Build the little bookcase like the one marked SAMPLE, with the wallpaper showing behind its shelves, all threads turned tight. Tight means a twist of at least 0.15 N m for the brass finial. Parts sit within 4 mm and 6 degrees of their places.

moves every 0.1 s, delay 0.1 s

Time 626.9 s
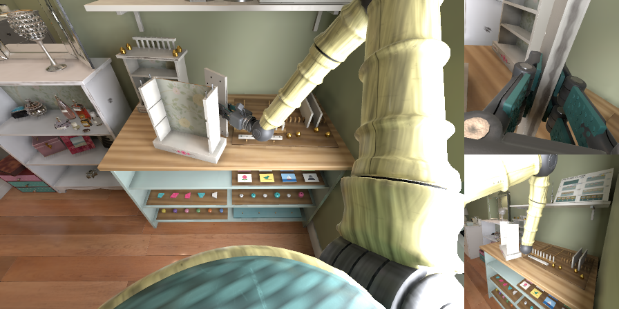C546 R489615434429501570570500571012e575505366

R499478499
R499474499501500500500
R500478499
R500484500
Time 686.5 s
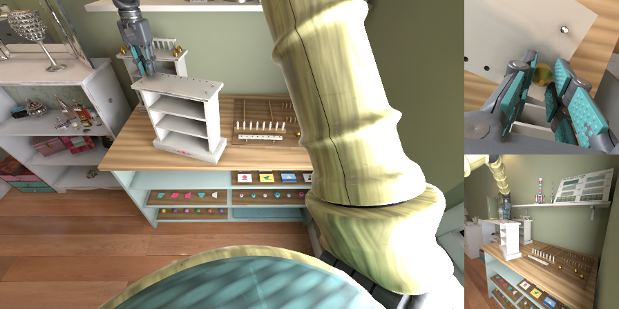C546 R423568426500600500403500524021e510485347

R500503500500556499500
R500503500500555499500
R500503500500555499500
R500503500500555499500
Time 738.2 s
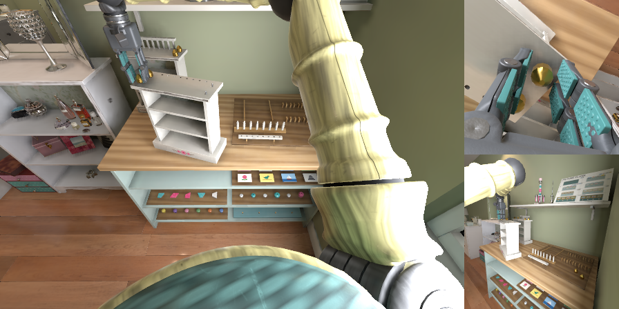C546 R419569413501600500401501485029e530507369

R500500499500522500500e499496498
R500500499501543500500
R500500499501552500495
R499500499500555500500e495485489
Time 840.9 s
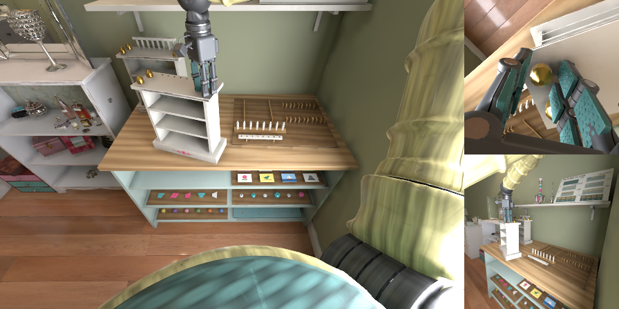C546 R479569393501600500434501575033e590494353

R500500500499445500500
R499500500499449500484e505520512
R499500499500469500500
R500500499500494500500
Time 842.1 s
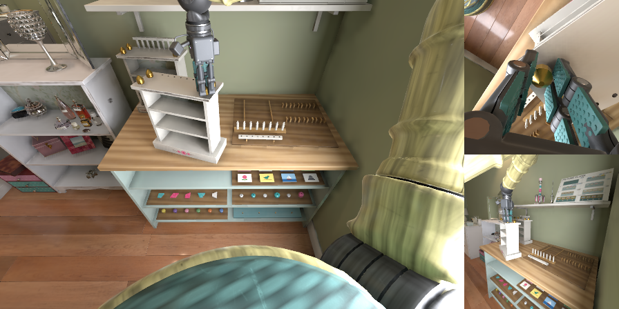C546 R479570393501600499476501597021e589491351

R500501500501555499500e486476482
R500501500501556499500
R500501500500556499500
R500501500500555499500e478473477
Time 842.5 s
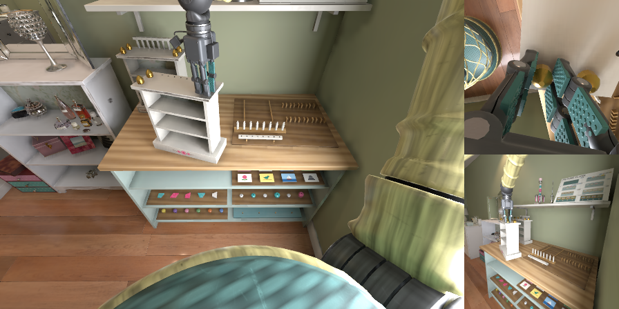C546 R479569393500600499547500588021e583481343

R500501500501555499500
R500501500501555499500e473474474
R500501500501556499500
R500502500500555499500e466475472
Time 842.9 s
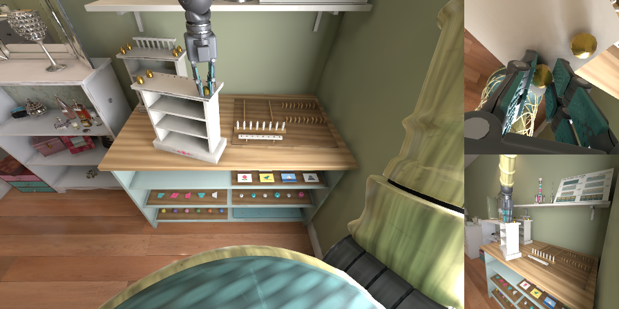C546 R479569393500600500599500514021e573469332

R500502500500555499500e464477473
R500502500500555499500
R500502500500555498500e457480470
R500502500500556498500
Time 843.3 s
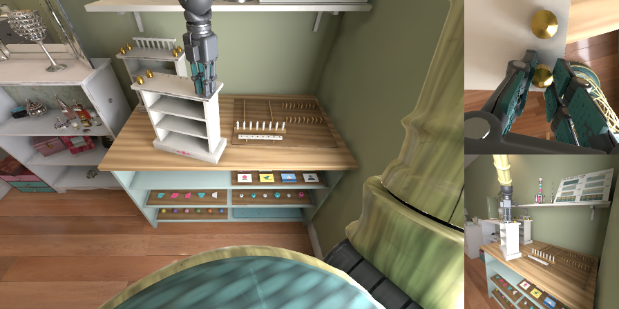C546 R479569393500600499577500437021e559459320

R500502500500556499500e452486470
R500503500501555499500e452490471
R500503500501555498500
R500503500500555498500e447496472
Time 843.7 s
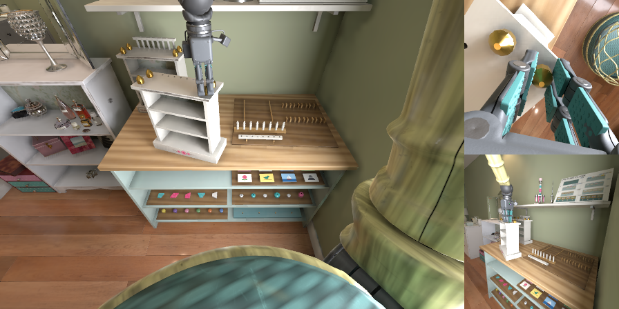C546 R479569393500600500505500400021e539453308

R500503500500555499500
R500503500501554499500e449502475
R500503500501540498500
R500503500500522498500
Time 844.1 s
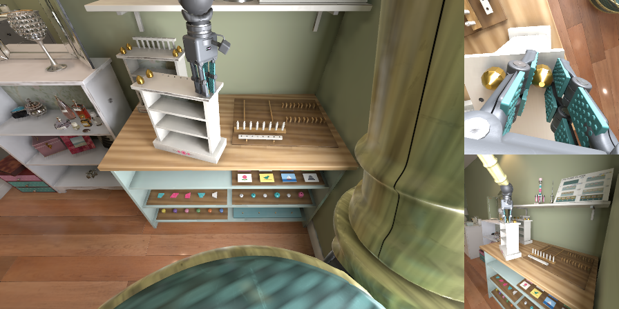C546 R479569393500600500432500427021e518452296

R500503500500509499500
hold
hold
R500503500500493500512
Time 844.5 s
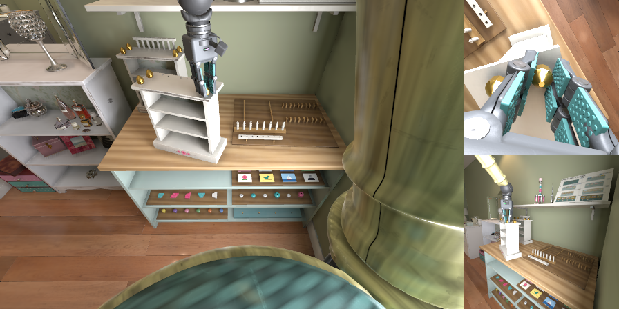C546 R479569393501600500422500437021e512453293

R500503500500483500500
R500503500500467500500e530497515
R500500499500452500500
R500499499499445500500e550499526
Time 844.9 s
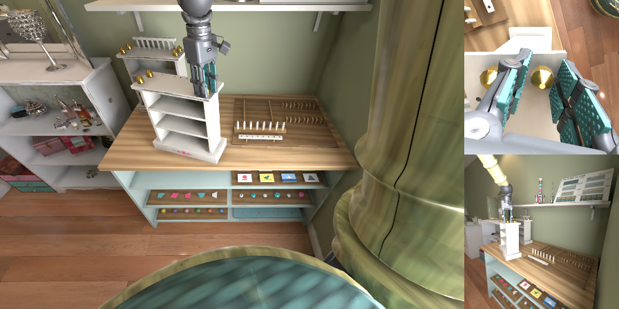C546 R479570393501600500449500414033e519452297

R500499500499445500500
R499500501499445501500e550506529
R499499499500445501500e550510530
R500499499500445500500
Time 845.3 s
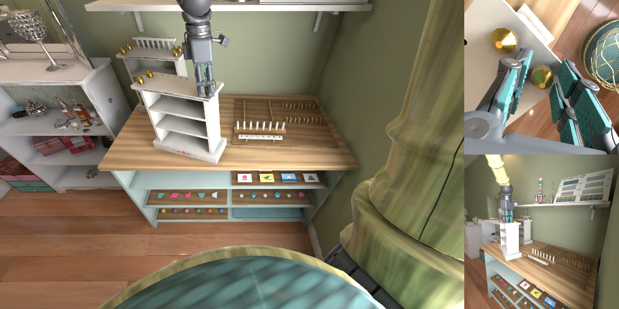C546 R479570393501600500530499405033e540453308

R500500500499445500500e544516530
R499500500499445500500
R500500500499445501500e541521531
R500499499499445501500
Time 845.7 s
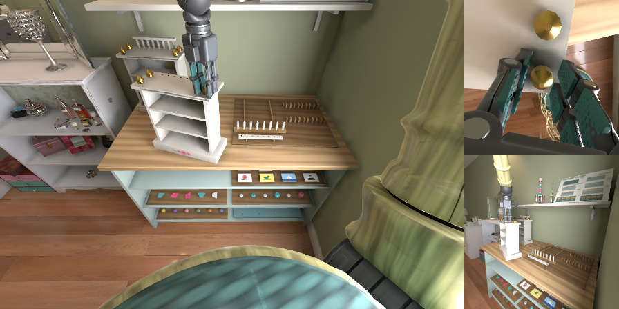C546 R479570393501600500591499459033e559459320

R500500500500445500500e534525530
R499500500500445500500
R499500500499445500500e528527527
R500499500499445500500
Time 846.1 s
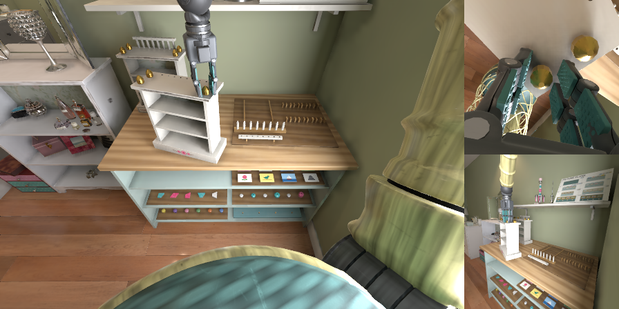C546 R479570393501600500592499540033e574470333

R500500500500446500500e523527524
R500500499500445500500
R500500499499445500500e517527522
R499500500499445500500
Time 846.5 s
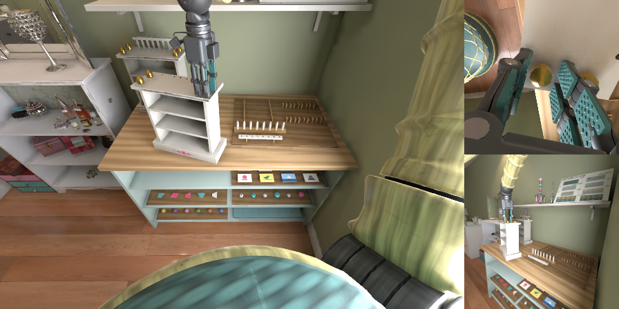C546 R479570393501600500542499591033e584482343

R499500500499445500500e513526519
R500500500500445500500
R500500500500445500500
R500500499499445500500e509523515
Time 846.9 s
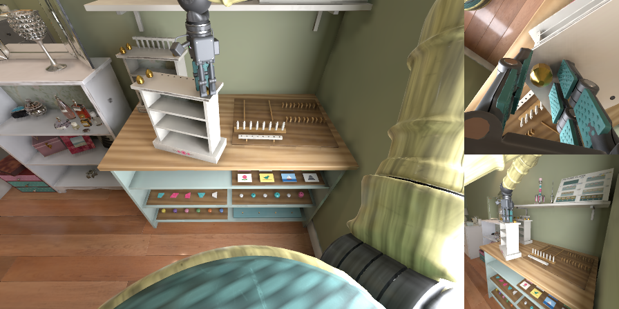C546 R479570393501600500452500588033e589492351

R499500499499445500500
R500501501500446500500e507521513
R500500500500449500484
R499500499500468500500
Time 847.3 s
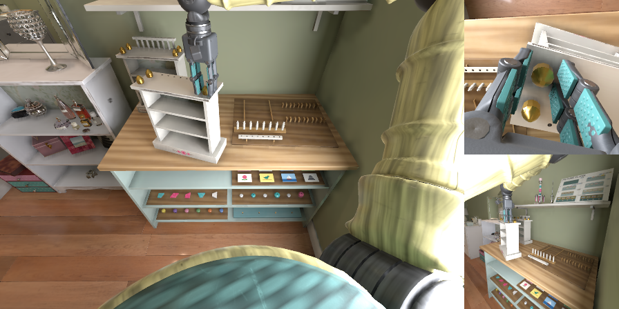C546 R479570393501600500403501524033e593502357

R499500499500492500500
R500500500500520500500e499495497
R500500500500543500500
R500500500500553500495e494482489
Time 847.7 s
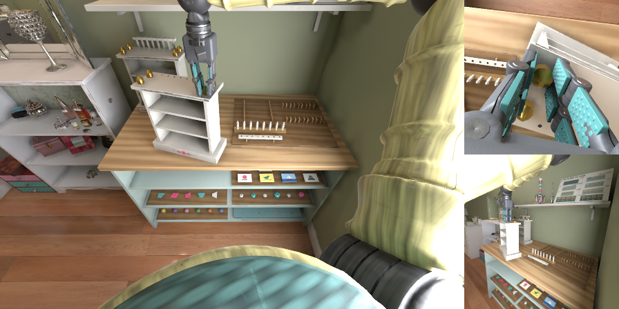C546 R479570393501600500404501527021e593503358

R500500500500556500500
R500500500500555500500e492479486
R500500500500555499500
R500500500501555499500e489477485
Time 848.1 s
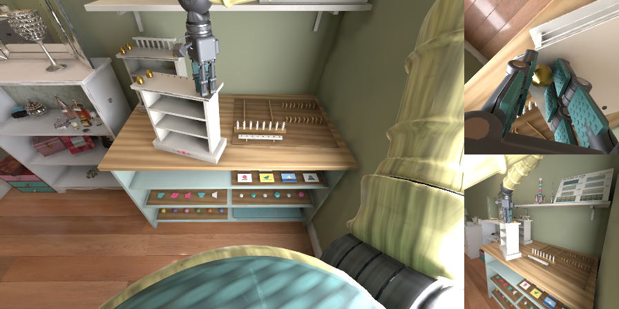C546 R479570393500600499455501589021e591495353

R499500500501555499500
R500500500501555500500
R500500500501555500500e485475481
R499500500500555499500
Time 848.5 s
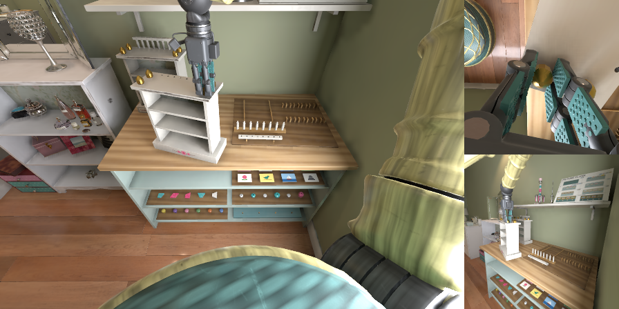C546 R479570393500600500536500593021e585484346

R500501500500555499500e479474478
R499501500501555499500
R499501500501555499500e474474475
R500501500501555499500
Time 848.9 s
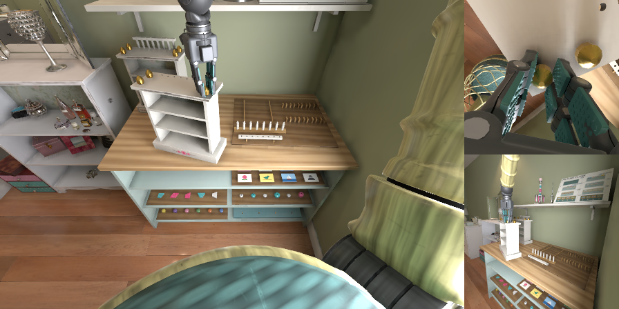C546 R479570393500600499593500537021e577473336

R500501500500555499500
R499501500500554499500e466476472
R499501500501555499500
R500501500501555499500e460480471
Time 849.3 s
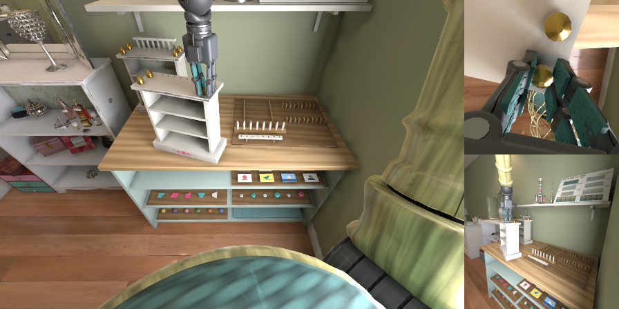C546 R479570393500600499590500456021e564462325

R500502500500555499500
R500502500500555499500e455486471
R500502500500555499500
R500502500501556499500e450491471
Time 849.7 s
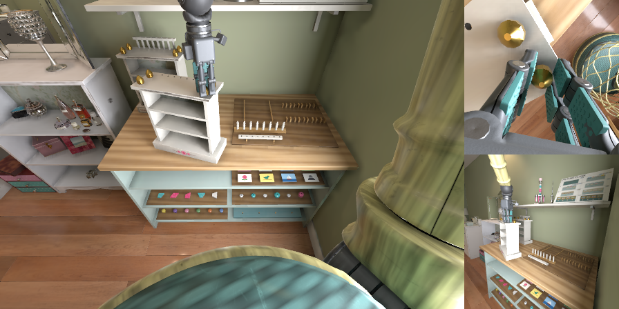C546 R479569393500600499529499404022e547455312

R500501500501556499500
R500501500500556499500e448498473
R500501500500553499500
R500501500500539499500e463502482
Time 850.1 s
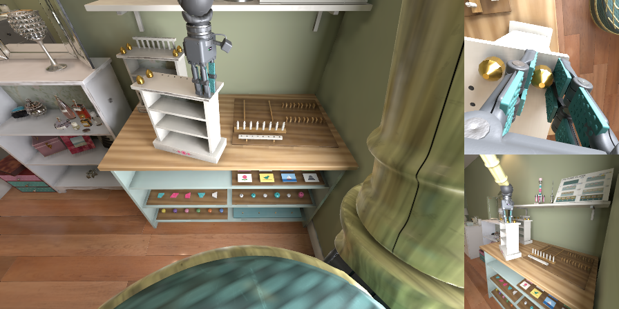C546 R479570393500600499449499414022e526452300

R500501500501523499500
R500500500500510499500
R500500500500504500500
R500500500500501500500
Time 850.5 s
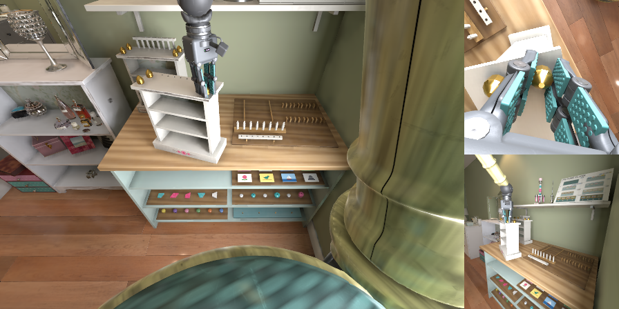C546 R479570393501600499426500433021e514453295

hold
R500500500500499500512
R500500500500494500500
R500500500500486500500
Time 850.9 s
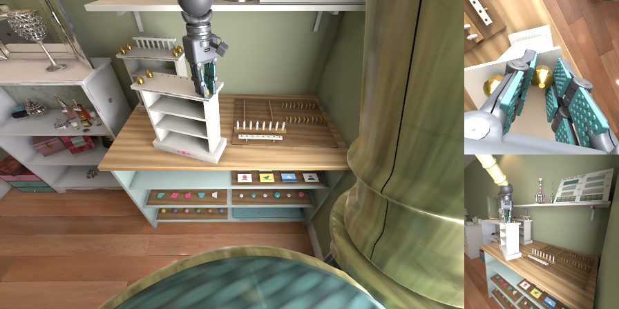C546 R479570393501600500426500432030e514453295

R500500500500472500500e528497513
R500500499500459500500
R501500500500452500500e545500523
R500499500499451500500
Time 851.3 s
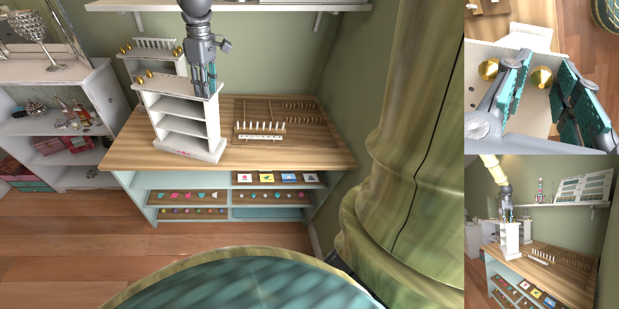C546 R479570393501600500466500406033e524452299

R499499500499452501500
R499500500499452501500e543508526
R500500499500451500500
R500500500500451500500e540513527
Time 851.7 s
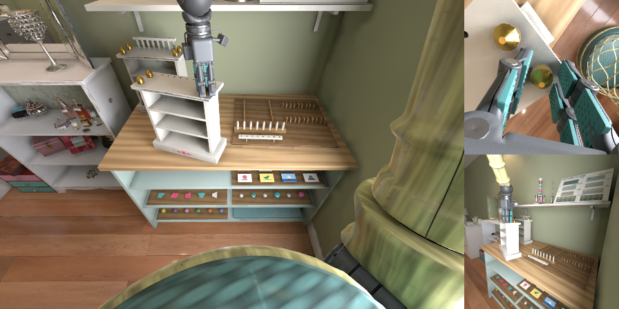C546 R479570393501600500538499407033e543454310

R499499500499452500500
R500499500499454500484e535516527
R500500500500471501500
R500500500500493501500
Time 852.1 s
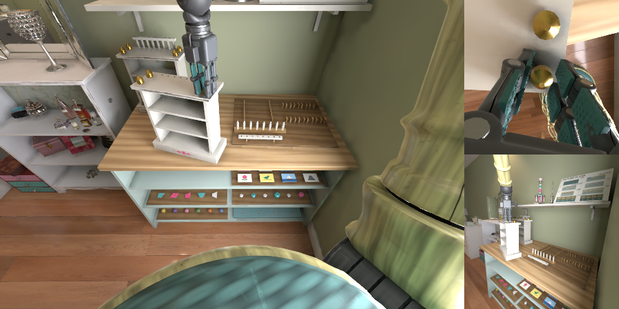C546 R479570393501600500588499453022e560460321

R499500499500517500500
R499501499500537499500e472487480
R499501500500547499494
R499501500500548499500
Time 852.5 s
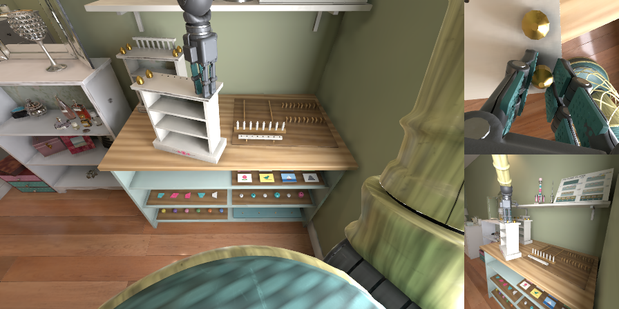C546 R479570393501600500569499428022e557458319

R500500500501547500500e462488474
R500500500501547500500
R500500500500547499500e459493476
R500500500500546499500
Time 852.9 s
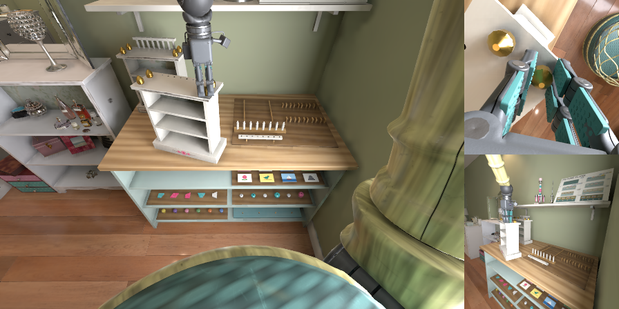C546 R479570393500600500506500400022e540453308

R500500500500535499500
R500500500501521499500e481499490
R500500500501510500500
hold
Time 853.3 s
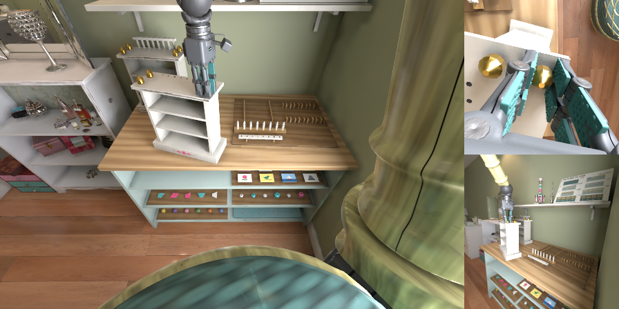C546 R479570393501600500463500407021e527452301

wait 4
R500501500
hold
hold
R500501500500509500492
R500501500500517500500
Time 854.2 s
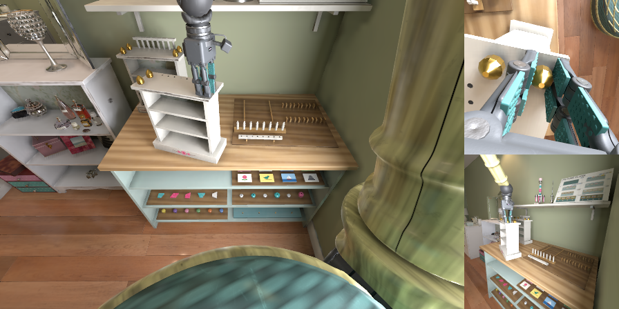C546 R479570393501600500461500408021e527452301

R500501500500513499500
R500501500500506499500
hold
hold
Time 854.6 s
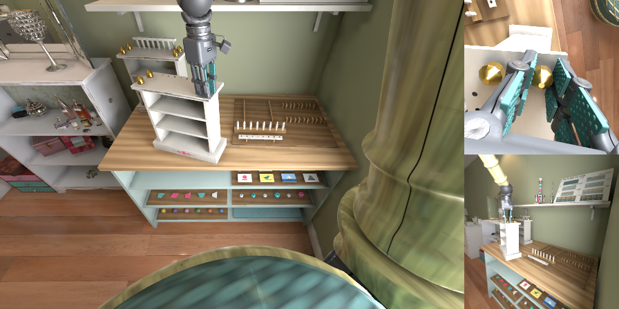C546 R479570393501600500449500414022e523452299

hold
hold
R500501500500502500512
hold
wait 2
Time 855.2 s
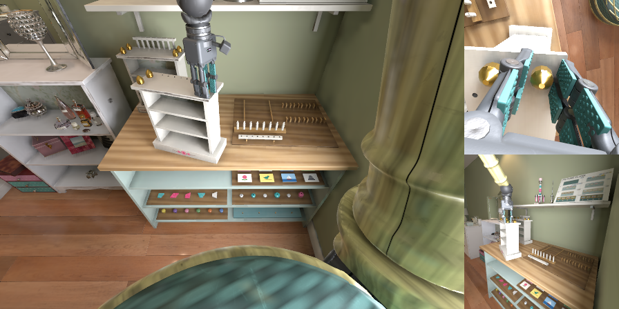C546 R479570393501600500448500415034e522452298

R500494500
R500484500
R500479502500499500500
R500482504499497500500
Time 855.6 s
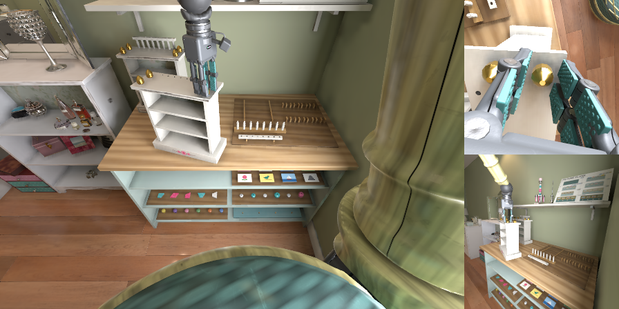C546 R479567393501600500447500415034e522452297

R500487513499493500500
R500490525498488499500e511507525
R500492536497483499486e513512539
R500493546497479499500e514517548
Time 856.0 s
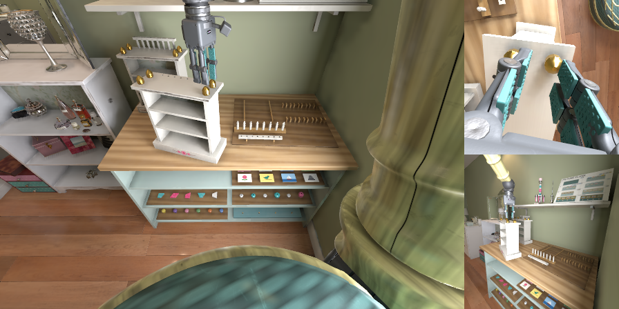C546 R479560399502600498456499410034e526452302

R501495551496476500500e512522552
R501497553496475500500e510526553
R501501554497474500500e508530553
R501506553498474501500e506533551
